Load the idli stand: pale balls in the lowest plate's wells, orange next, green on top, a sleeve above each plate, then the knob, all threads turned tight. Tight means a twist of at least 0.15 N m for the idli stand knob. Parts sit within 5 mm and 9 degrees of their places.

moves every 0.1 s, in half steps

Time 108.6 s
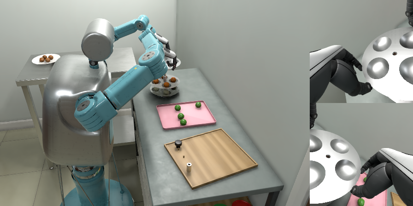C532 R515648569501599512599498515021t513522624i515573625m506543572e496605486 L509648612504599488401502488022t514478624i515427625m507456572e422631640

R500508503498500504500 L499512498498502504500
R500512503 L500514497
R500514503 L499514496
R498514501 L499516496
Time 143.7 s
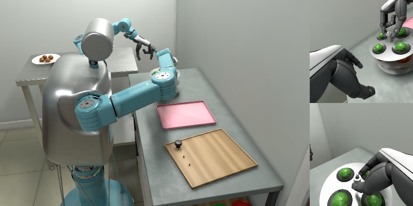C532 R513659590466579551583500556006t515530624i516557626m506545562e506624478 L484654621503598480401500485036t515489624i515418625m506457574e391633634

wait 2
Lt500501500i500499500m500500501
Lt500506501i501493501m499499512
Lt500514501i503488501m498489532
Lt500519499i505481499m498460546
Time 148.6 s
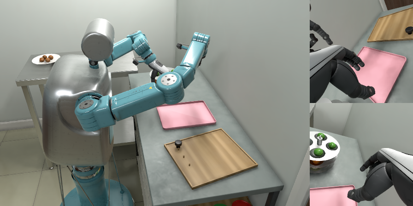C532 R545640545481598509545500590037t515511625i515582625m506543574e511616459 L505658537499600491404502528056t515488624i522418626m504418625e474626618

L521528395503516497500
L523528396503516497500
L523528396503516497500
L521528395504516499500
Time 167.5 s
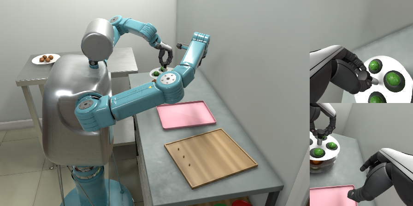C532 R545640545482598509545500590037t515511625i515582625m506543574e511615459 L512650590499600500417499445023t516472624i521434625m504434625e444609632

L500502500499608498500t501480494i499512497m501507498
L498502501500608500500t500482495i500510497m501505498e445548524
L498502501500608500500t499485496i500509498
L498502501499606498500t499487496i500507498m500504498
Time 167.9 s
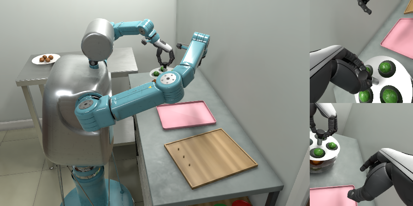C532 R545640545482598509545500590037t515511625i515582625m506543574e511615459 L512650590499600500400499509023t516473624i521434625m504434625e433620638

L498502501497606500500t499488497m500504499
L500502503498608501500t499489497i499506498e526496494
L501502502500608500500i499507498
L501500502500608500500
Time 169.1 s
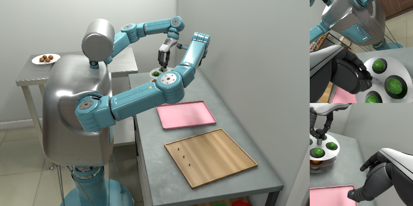C532 R545640545482598509545500590037t515511625i515582625m506543574e511615459 L512650591500600499560500580024t516473624i522434625m504434625e464617625

L500500500
hold
Lt499494499i499504499m500502499
L500500500500496500500t501500500i500501500m500501500
L500500500500494500500t500501500i500499500m500499500
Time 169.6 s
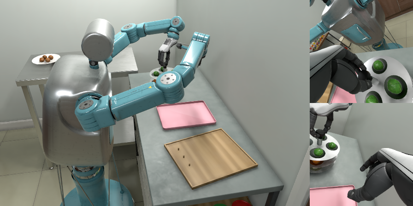C532 R545640545482598509545500590037t515511625i515582625m506543574e511615459 L512650591500600500559500581025t516474624i521434625m504433625e464617624

L500500500500494500500t500501500i500498500m500498500
L500500500500472500500t500502500i500498500m500498500
L502500499500434500500t500502500i500497500m500497500e450502533
L499500498500404500500t500503500
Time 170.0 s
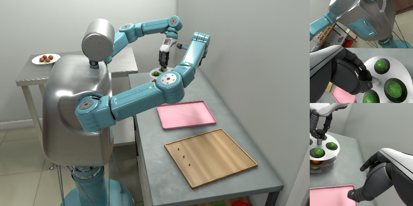C532 R545640545481598509545500590037t515511625i515582625m506543574e511615459 L512650591500600500539500592030t516476624i522431625m504431625e459618628

L499500498500394500500t500502500m500498500
L500500500500392500500m500498500e411512539
L502500499498392501500i500499500m500499500
L500500497497392500500
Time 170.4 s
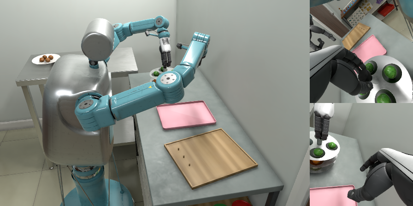C532 R545640545481598509545500590037t515511625i515582625m506543574e511615459 L512650591499600501463499593034t516478624i522429625m504428625e442620636

L500500497499392498500t499500500
L502500499500392500500e454502509
L502500499500392500500
L502500499499392498500
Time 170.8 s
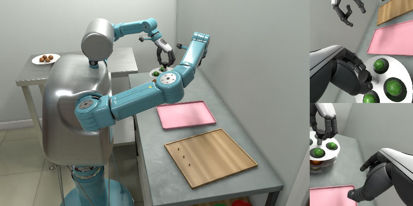C532 R545640545481598509545500590037t515511625i515582625m506543574e511615459 L512650590499600501409499541034t515478624i522429625m504428625e432621638

L503500500499392498500e515468490
L503498500499392498500
L503498500500392500500
L503500500500392500500
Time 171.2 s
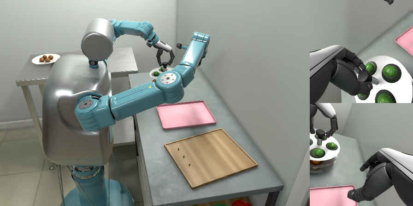C532 R545640545482598509545500590037t515511625i515582625m506543574e511615459 L512650590500600500406500465034t515478624i522429625m504428625e439612635

L503500500500392500500e578440450
L503500500500414500500
L501498502500456500500
L498500501500488500500
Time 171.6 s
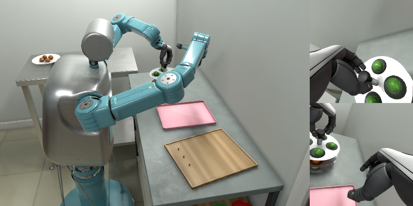C532 R545640545482598509545500590037t515511625i515582625m506543574e511615459 L513650590500600500440500420034t515478624i522429625m504428625e451604627

hold
L502500499500500500500
L502500499
Lt500497500i500502500m500503500
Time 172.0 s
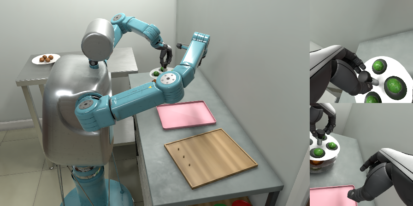C532 R545640545482598509545500590037t515511625i515582625m506543574e511615459 L513650591500600500441500419034t515478624i522429625m504428625e451604627

L500500500500502500500t500495500i500504500m500505500
L500500500500504500500t500495500m500505500
L500500500500506500500t500501500i500504500
L500502500500506500500t501494498i499502499m500501499
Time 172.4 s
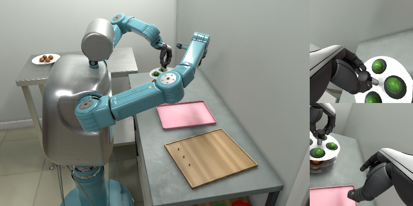C532 R545640545482598509545500590037t515511625i515582625m506543574e511615459 L513649590500600500439500421028t515476625i522433625m504433625e450604627

L500502500500506500500t501485496i499507498m500503498
L500500500500512500500t502478494i499511497m500505498
L500500500500546500500t502477493i500513496m500507498
L500500500500584500500e438540541
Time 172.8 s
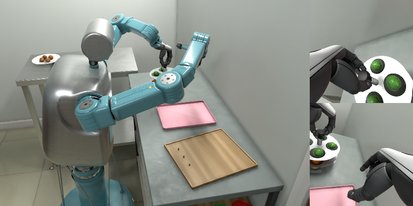C532 R545640545482598509545500590037t515511625i515582625m506543574e511615459 L512650590500600500428500431024t516473624i521434625m504434625e447606629

L500500500500604500500t501478493i499513496m500508498
L500500500499608498500t501479494i499512497m500507498
L498502501497608500500t501481494i499511497m500506498
L498502501500608500500t500483495i500509497
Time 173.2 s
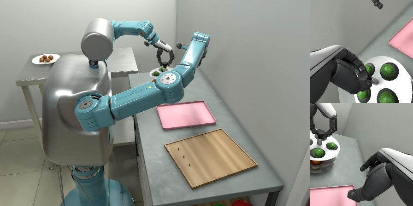C532 R545640545482598509545500590037t515511625i515582625m506543574e511615459 L512650590499600500400499499023t516473624i521435625m504435625e434618637

L498502501500608500500t500485496i500508498m501504498
L500502503499608498500t499487497i500507498m501504499e501512502
L500500503497608500500
L501500502500608500500t499488497i499507498m500504499
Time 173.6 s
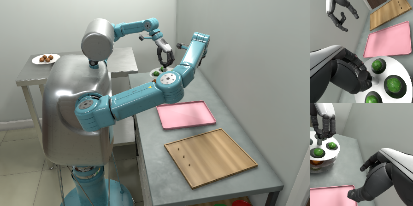C532 R545640545482598509545500590037t515511625i515582625m506543574e511615459 L512650590500600500428500569024t516473624i522434625m504434625e434621638

L501502502500608500500i499507498
L501500502500608500500t499489497i499506498e577484474
L501500502498608501500
L501500502498608501500
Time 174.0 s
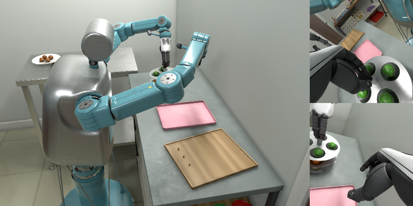C532 R545640545482598509545500590037t515511625i515582625m506543574e511615459 L512650591500600500496500600024t516473624i521434625m504434625e449619633

L501500502500608500500i500507498e590486452
L501500502500602500500t499488497i500508498
L502500499500566500500t499487497m500505498
L502500499
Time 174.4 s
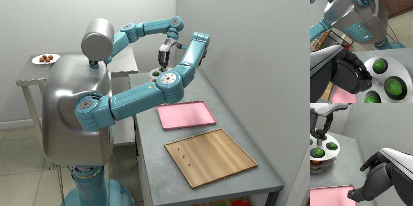C532 R545640545482598509545500590037t515511625i515582625m506543574e511615459 L512650591500600499558501581024t516473624i521434625m504434625e463617625

hold
hold
Lt498488496
Lt499494498i500504499m500502499
L500500500501498502500t500500501i500501500m500500501
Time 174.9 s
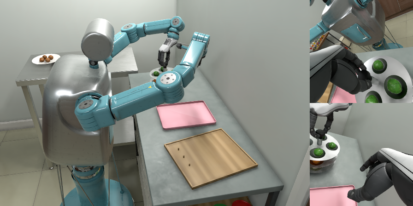C532 R545640545482598509545500590037t515511625i515582625m506543574e511615459 L512650591500600499559500581025t515473624i522434625m504434625e464617624

L502500499501496502500t500501500i500499500m500499500
L500500500500494500500t500501500i500498500m500498500
L500500500500472500500t500502500i500498500m500498500
L500500500500434500500t500502500i500497500m500497500e448502535
